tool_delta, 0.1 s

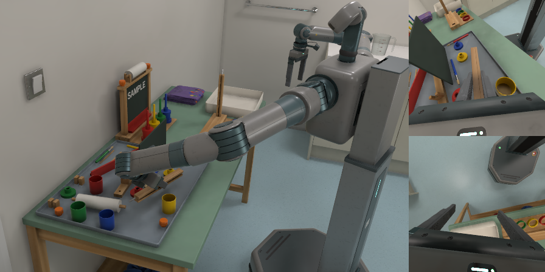R 511 677 2009, 0 100 1, -62 0 -78, 128. L -114 835 1234, 35 67 65, 81 14 -57, 23. Base. Camera 1671, 3 46 89, 100 -6 0

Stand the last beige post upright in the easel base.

R500500500 L547509530490498547477 B500500500
